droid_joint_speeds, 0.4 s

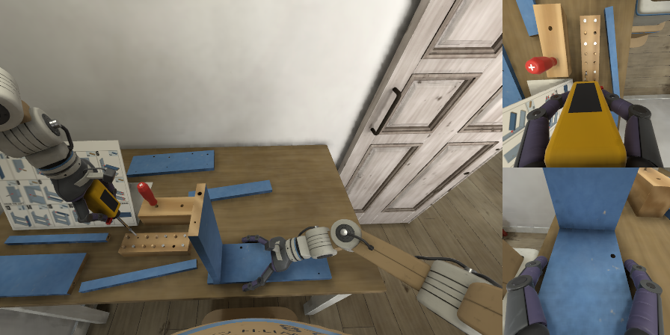R joints 23 20 -55 73 -47 1 99, 293 7 14, 0 84 -55, 100 0 0, 122, tips 0 -70 146, 0 69 146. L joints 112 49 -119 108 -73 10 146, 370 349 225, 0 -3 -100, -100 0 0, 35, tips 0 26 145, 0 -25 146. Torso joints 604. Base. Camera 95 -1 671, 66 -2 -75, -4 -100 0

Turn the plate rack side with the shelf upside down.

[0.00, 0.00, 0.00, 0.00, 0.00, 0.00, 0.00, 0.16, 0.000, 0.017, 0.000, 0.000, -0.025, 0.001, 0.00, 0.00, 0.00, 0.00, 0.00, 0.00, 0.00, 0.84, 0.000, 0.000, 0.000, 0.000, 0.000, 0.000, 0.000, 0.000, 0.000, 0.000]
